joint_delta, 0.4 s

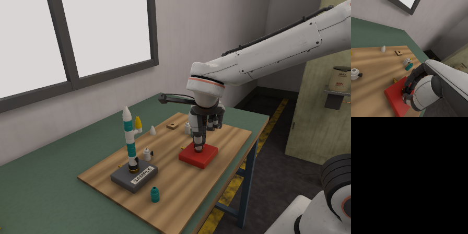R joints -27 -14 130 -62 72 75, 467 70 892, 0 0 -100, 67 -74 0, 20, tips 21 45 176, 33 87 178, 8 87 177, -14 59 80, -31 59 73. Torso joints 354. Camera 35 520 1290, 70 -57 -43, -64 -77 -2

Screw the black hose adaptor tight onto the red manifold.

R491646356474779685485t501511497i500496499m500497499r500502499l501500500
